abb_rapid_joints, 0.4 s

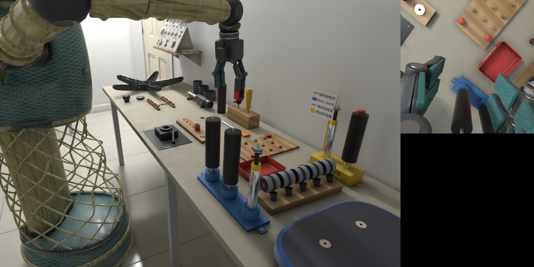R joints 113 43 70 96 107 79 -6, 799 -198 322, 5 9 -99, 81 -58 -1, 70. Torso joints 601. Base. Camera 755 -1142 561, -6 91 -42, 100 6 0
MoveAbsJ [113.4,43.4,69.7,95.8,107.3,78.9,-6.0], vmax, fine, tool0;
g_MoveTo 70.4;
Set_torso [601.0];
Set_base [0.0,0.0,0.0];

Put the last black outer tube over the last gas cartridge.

MoveAbsJ [111.9,37.0,72.6,96.7,107.4,74.2,-0.7], vmax, fine, tool0;
